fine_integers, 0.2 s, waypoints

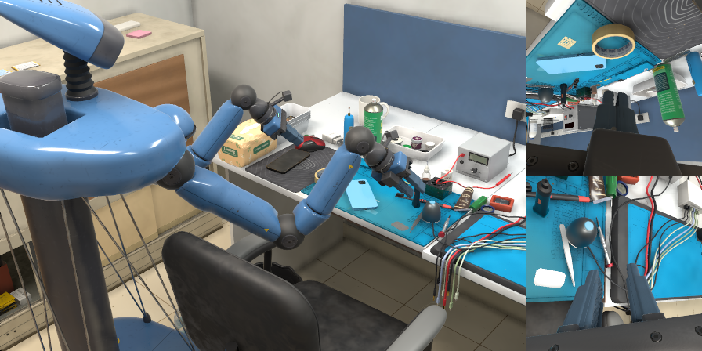R 448 -728 895, 42 -56 -71, -4 -80 60, 30. L 544 -327 916, 46 -54 -71, 87 43 24, 4. Base. Camera -1008 -1149 1774, 74 46 -49, 50 -86 -4
44774,-72830,89456,24389,1288,5570,2966,54410,-32723,91601,13433,19511,-2486,355,0,0,0

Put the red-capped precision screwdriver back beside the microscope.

44661,-72614,89617,24245,1279,5485,2966,54417,-32716,91599,13432,19510,-2489,678,-6,13,5
